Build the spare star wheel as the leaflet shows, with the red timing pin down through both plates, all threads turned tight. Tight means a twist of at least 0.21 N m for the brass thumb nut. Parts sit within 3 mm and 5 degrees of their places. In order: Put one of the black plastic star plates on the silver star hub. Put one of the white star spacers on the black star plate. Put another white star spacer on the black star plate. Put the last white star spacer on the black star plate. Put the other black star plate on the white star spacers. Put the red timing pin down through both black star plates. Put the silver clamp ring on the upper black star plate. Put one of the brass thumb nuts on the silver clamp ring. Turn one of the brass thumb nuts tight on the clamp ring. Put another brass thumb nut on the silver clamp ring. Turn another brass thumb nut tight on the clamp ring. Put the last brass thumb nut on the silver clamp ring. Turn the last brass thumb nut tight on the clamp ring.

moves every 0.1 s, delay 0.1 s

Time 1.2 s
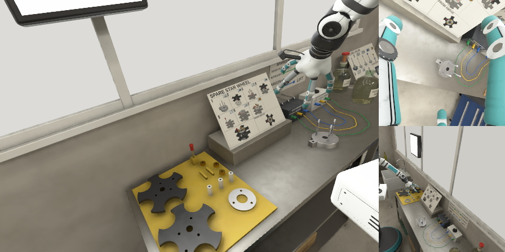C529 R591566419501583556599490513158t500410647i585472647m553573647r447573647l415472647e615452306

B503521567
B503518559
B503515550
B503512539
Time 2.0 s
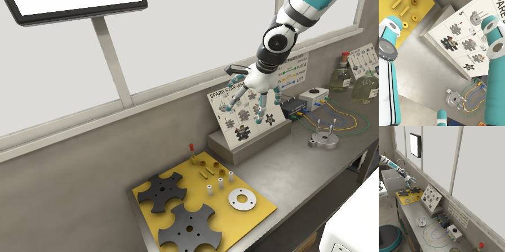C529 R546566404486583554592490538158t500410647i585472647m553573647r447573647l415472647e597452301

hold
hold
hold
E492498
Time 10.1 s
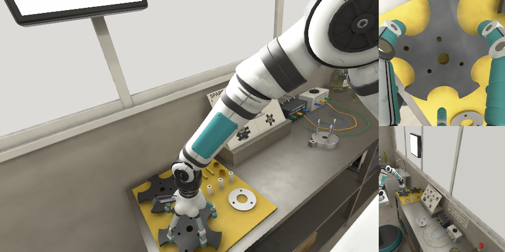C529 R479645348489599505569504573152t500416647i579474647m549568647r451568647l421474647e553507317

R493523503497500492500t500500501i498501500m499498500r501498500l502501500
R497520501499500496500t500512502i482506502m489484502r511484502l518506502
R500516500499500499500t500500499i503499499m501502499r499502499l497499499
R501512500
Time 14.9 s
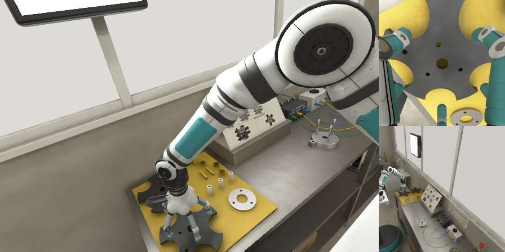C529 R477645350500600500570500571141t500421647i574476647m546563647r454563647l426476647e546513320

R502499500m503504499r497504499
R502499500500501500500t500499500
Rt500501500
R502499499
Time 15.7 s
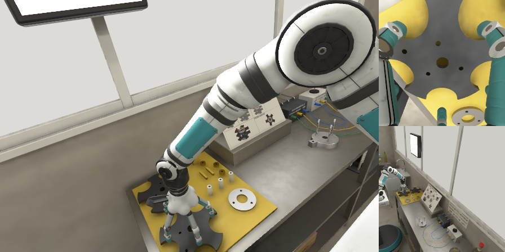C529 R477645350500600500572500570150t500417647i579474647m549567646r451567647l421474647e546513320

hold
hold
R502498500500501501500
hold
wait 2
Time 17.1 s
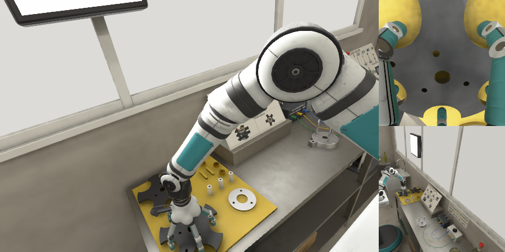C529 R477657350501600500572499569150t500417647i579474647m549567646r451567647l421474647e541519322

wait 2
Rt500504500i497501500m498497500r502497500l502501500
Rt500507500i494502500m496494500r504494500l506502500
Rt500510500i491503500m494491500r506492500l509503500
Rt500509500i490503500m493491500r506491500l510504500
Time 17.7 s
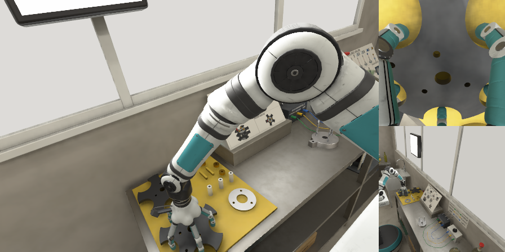C529 R477658350501600500572499569141t500422647i575476647m546563647r454563647l425475647e540519322

Rt500507500i490503500m493491500r507491500l510504500
Rt500505500i490503500m500500501r503496500l510503500
Rt500500501i492503501m494491501r506492501l508503501
Rt500516502i472509499m480473499r519475499l529509499
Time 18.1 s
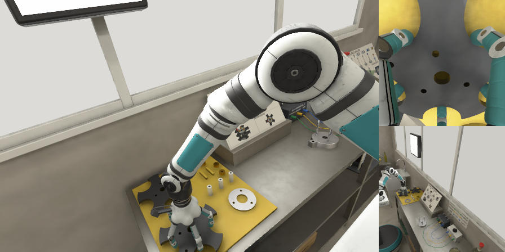C529 R477658350501600500572500569129t500428647i568478647m543559646r458558646l432478647e540519322

Rt500531499i452515492m468456490r530458491l547515492
Rt500536497i447518489m466455488r532456488l553518489
R501496500
R501491500l552520488
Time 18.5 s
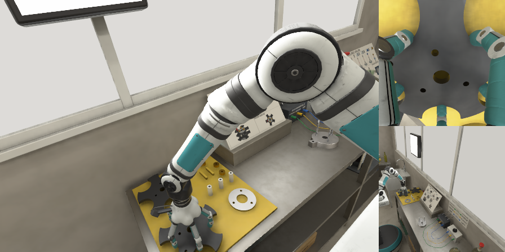C529 R477657350501600500572500569124t500429648i567478647m541556647r460555647l434477647e541519322

R501482500i448516488
R501473500
R501471500
R501477500
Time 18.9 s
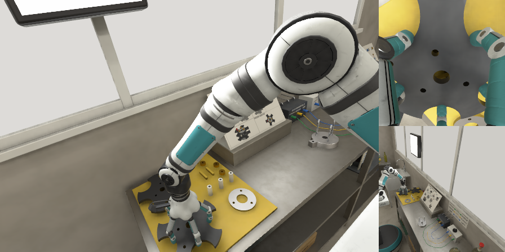C529 R477650350501600500572500569124t500429648i567478647m541556647r460555647l434477647e543516321

R501486500
R501493499
hold
hold
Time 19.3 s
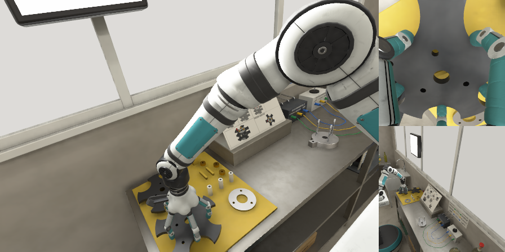C529 R477645349501600500572499569124t500429648i567478647m541556647r460555647l434477647e546513320

hold
R511496506501502502500i448515488m468456487r531457488
R522493512502504503500
R535489519503506505500
R543487524504507506500
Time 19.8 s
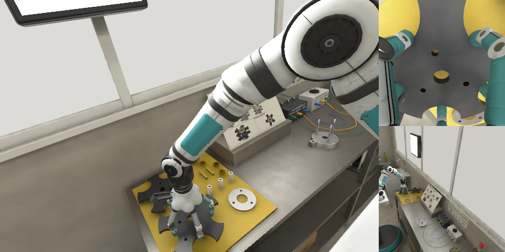C529 R481644352499600501574500567124t500428647i567478647m542556647r460555647l434477647e550511320

R546487526504508505500
R546487526504509505500
R546488526505509505500
R547488526505509504500i447514488r530456488
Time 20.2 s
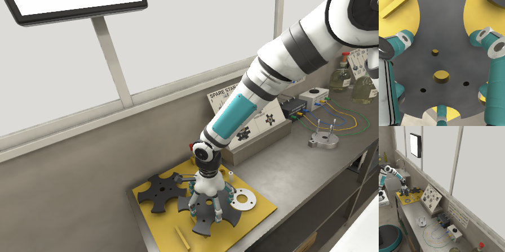C529 R500639363490599508582504557124t500428647i567478647m542556647r460555647l434477647e564502320

R547488526504509503500
R546488526503509503500
R546489526503510502500
R546489526504510502500
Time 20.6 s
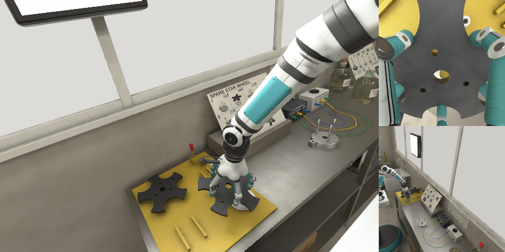C529 R519635375486598515589506546124t500428647i567478647m542556647r460555647l433477647e577497318

R546489527504510501500
R547490527503511501500
R547491527502511500500
R547491527502511500500
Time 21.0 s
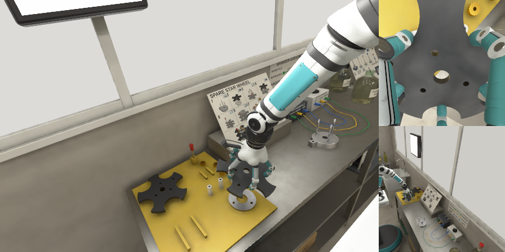C529 R539631387486597522594507532124t500428647i567478647m542556647r460555647l433477647e586495316

R546491527502511500500
R546492527502510499500
R546492528501510499500
R546493528501510499500
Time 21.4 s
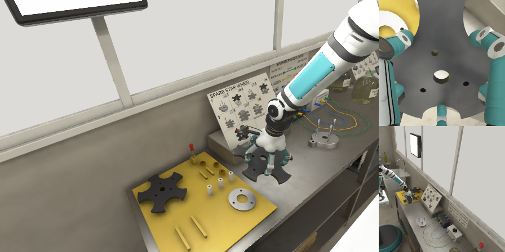C529 R559628399489596526598506517124t500428647i567478647m542556647r460555647l433477647e592494317

R546494528500509499500i447513488r529456488l552521488
R546494527500509499500
R547494528500509499500
R547494527499509499500
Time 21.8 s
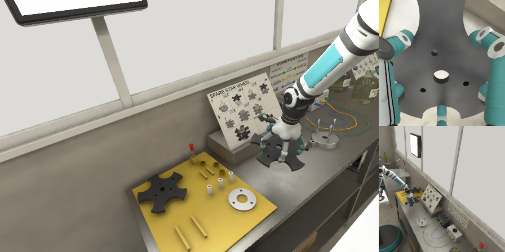C529 R579626411494596527600506503124t500428647i567478647m542556647r460555647l433477647e595495321

R546495527499509499500
R546496527499508498500
R546496528498507498500
R546496528498507499500
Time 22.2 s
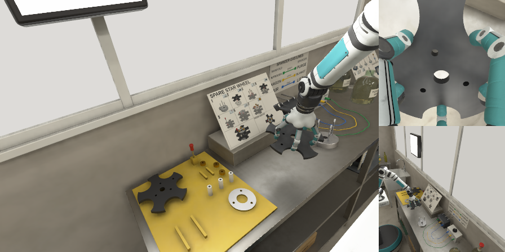C529 R599624423498597526599505490124t500428647i567478647m542556647r460555647l433477647e600498329

R546496527497508499500
R546496527496507499500
R546497527496506500500i446512488m469456488r528455488
R546498527495506500500
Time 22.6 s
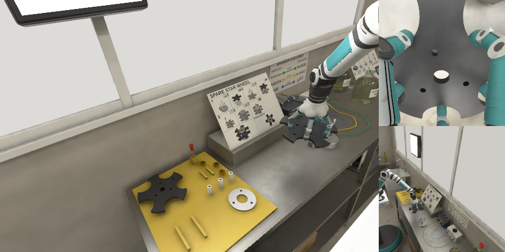C529 R619623435502598521598503479124t500428647i567478647m542555647r460555647l433477647e606503340

R546498527494505500500
R546498527494505501500
R545499527493504501500
R544501526492504501500
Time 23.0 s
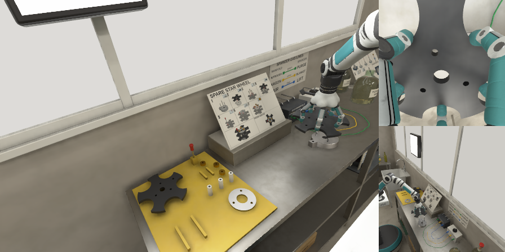C529 R639623447502599511596502471124t500428647i567477647m542555647r460555647l433477647e615513353

R537506522493503501500
R529510517496503501500
R516510510498502500500
R506509503
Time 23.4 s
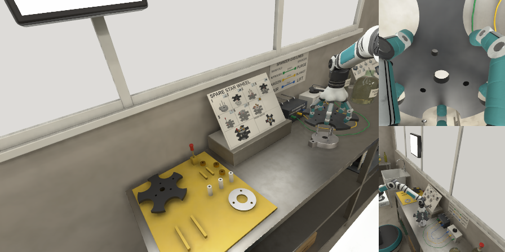C529 R656627458499600500594501466124t500428647i567477647m542555647r460555647l433477647e624532367

R500504500
hold
R500498499i446512488m468457488r526455488
hold
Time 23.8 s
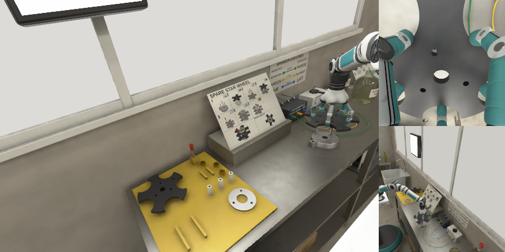C529 R657630458500600500594500466124t500428647i567477647m542555647r460555647l433477647e625533368

hold
hold
R498497498
R497497498
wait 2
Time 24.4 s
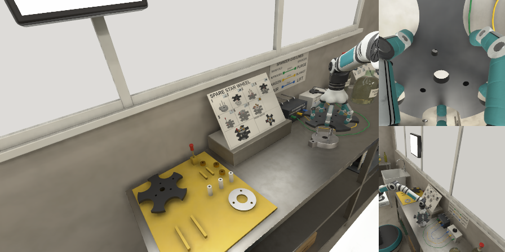C529 R656630458500600500594500466124t500428647i567477647m542555647r460555647l433477647e624533367

hold
R500498498
R501500498
R501502498500499500500i446511488m469458488
R500503498
R500503498500500500500
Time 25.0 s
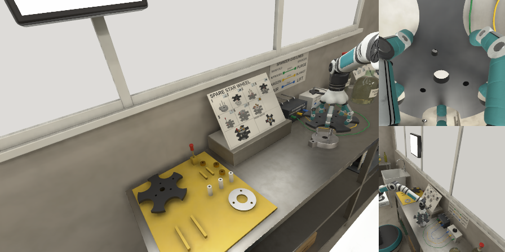C529 R657631458500600500594500466123t500428647i566477647m542555647r460555647l433477647e625533368

R500503499
R500502499
hold
R499498498
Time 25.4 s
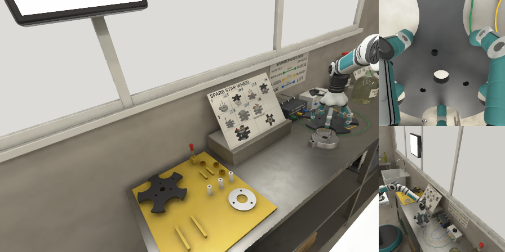C529 R657633458500600499594500466123t500428647i566477647m542555647r460555647l433477647e625534368

Ri446510488r525455488l553522487
hold
R500500499
R500507499
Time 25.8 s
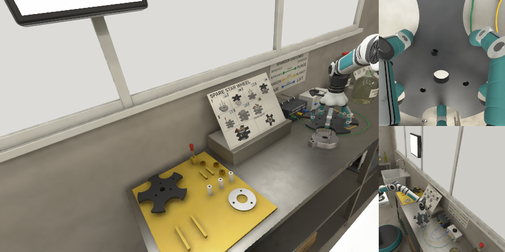C529 R657633458500600499594500466123t500428647i566477647m542555647r460555647l433477647e625534368

R499514499
R499518499
R499519499
R500519499
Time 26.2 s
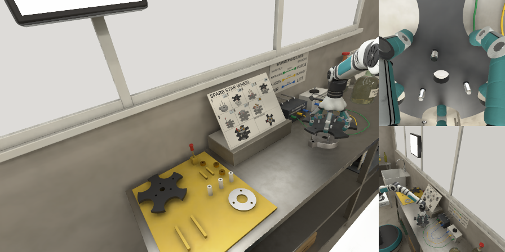C529 R657641458500600499594500466123t500428647i566477647m542555647r460555647l433477647e625538370

R500519498
R500519498
R499518499
R499515499
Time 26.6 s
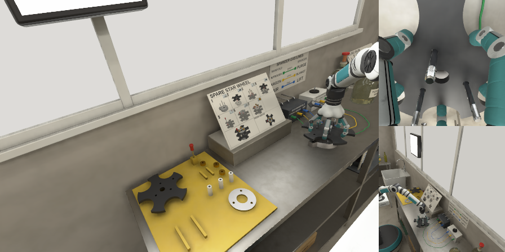C529 R657650458500600499594500466123t500428647i566477647m542555647r460555647l433477647e626541372

R500511499t500536496m470459489r524455488l553522488
R500508498
R500505498
Ri446509488l554522487
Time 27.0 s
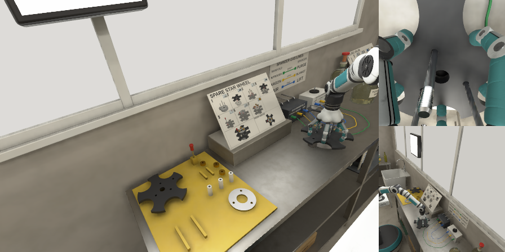C529 R657655458500600499594500466123t500428647i566477647m542555647r460554647l433476647e627544373

hold
R499498499
hold
R499499499t500523500i466508497m481474497r516472497l534514497
Rt500504501i494501501m497496501r503495501l506502501
R500500499t500499500i501500500m500501500r500501500l499500500
hold
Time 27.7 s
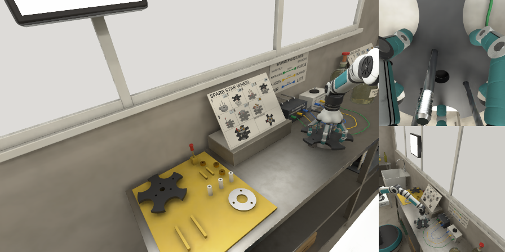C529 R657656458500600500594500466126t500426647i568477647m542556647r459555647l432476647e627545373

Rt500499500m501500500r499500500
R499499498i500499500l499500500
Rt500496499i503498500m502502500r498502500l497499500
Rt500494499i507498500m503506500r495507500l492499500
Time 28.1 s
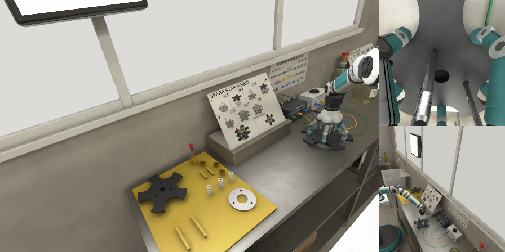C529 R657656458500600500594500466130t500424647i570476647m544557647r458557647l430475647e627545373

Rt500496500i508498500m503507500
Rt500499500i504500500m503507500r497505500l496500500
Rt500502500i500501499m502505499l500501499
R499496499t500508500i498501500m501502500r502499500l502502500
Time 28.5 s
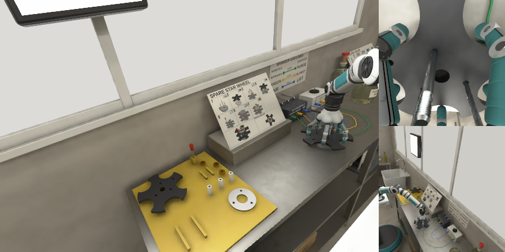C529 R657656458500600499594500466143t500420647i576475647m547564647r454563647l424474647e627545374

R499486499t500511500i495502500r504496500l505502500
R500474499t500512500i493503500r505493499l507503500
R500462498i490503500r506491500l510503500
R500457498i489504500r506491500l511504500
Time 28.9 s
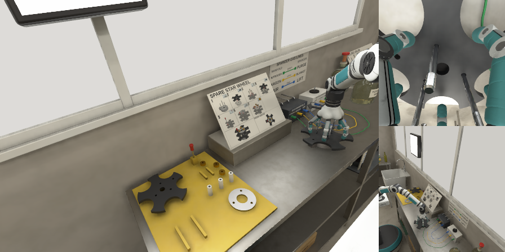C529 R657649458500600499594500466131t500432647i570477647m548566647r458558647l430477647e626542372

R500454499t500502500i489504500r506491500l511504500
R495458497501498499500t500502500i489504500r507491500l511504500
R483465492504491498500t500504500i489504500r507491500l511504500
R469475485508484497500t500505500i489503500r507491500l511503500
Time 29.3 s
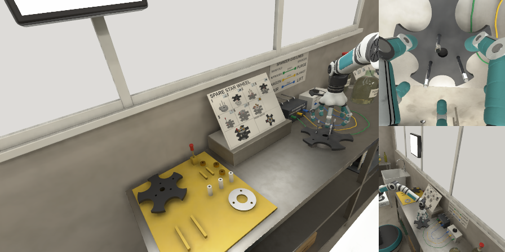C529 R655631458501600501595500469121t500435647i558482647m548566647r465548647l442482647e624533367

R459486480511478495500t500506500i489503500r507490500l511503500
R453494478511475495500t500506500i488503500r507490500l512503500
R452498478510473495500t500507500i488504500r507490500l511504500
R452500478508473495500t500507500i488504500r507490500l511504500
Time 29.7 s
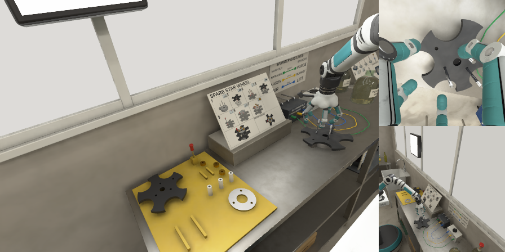C529 R637625450505598518600495502107t500442647i545485647m548566647r473537647l455485647e614515355

R452501477506473495500t500509500i489504500r507490500l511504500
R452501478505473495500t500510500i489504500r507490500l512504500
R453501478504473495500t500511500i489504500r507490500l512504500
R453501478503472494500t500511500i489504500r504495500l511504500
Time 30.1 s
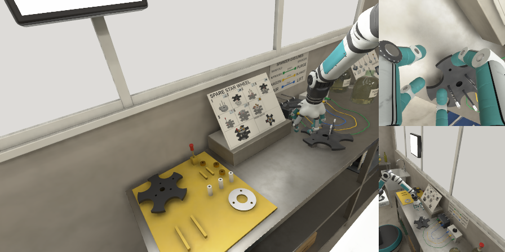C529 R616626441503596529590485541091t500453647i532490647m548566647r481526647l468490647e606505344

R453502479502472494500t500511500i494502500r504495500l505502500
R453502479501472494500t500512500i495501500l505501500
R453503479501472495500t500512500
R453504479501472495500t500509500i498500499r501498499l502500499
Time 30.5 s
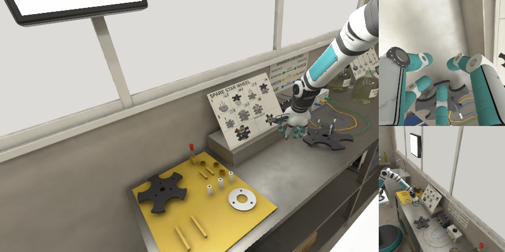C529 R595627432500595532563475573077t500467647i524492647m548566647r485521647l476492647e599501336

R453505479501472495500t500506497i490504495m492489502r507491495l511504495
R453506479500471495500t500501500i500500499m500500499r500499500l500500499
R454506480500471495500t500503501m499498500l499500501
R454506480500471495500t500502502i505498502m500500499r497504502
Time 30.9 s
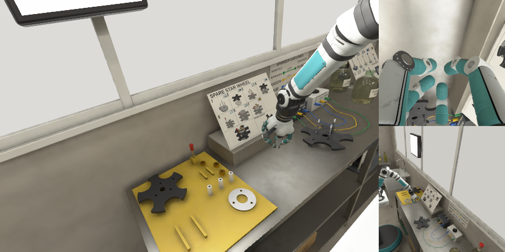C529 R574630423494595532524471592065t500474646i519494645m544561648r488516645l481494645e593499332

R454507479501471495500t500502500m496495499
R454508480501470495500i501500501m494492499
R454508480502470495500m494491500
R454508480502471495500m494491500
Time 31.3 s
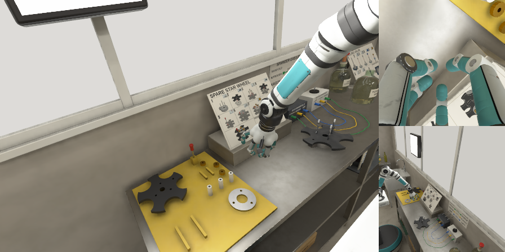C529 R551634414488595529474469591062t500476646i523492647m540555646r486519647l478493647e585500331

R455509479502471495500m493491500
R457509481503473496500m493490500
R462508483503476497500m493490500
R470506486502480497500m493490500
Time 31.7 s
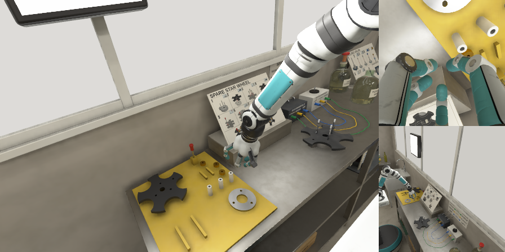C529 R532638405484595527438469572053t500476646i523493647m533544647r486519647l478493647e578502332

R479504491502486498500m493490500
R488502494501492499500m493490500
R495501497m493491500
R500500499500499500500m493491500
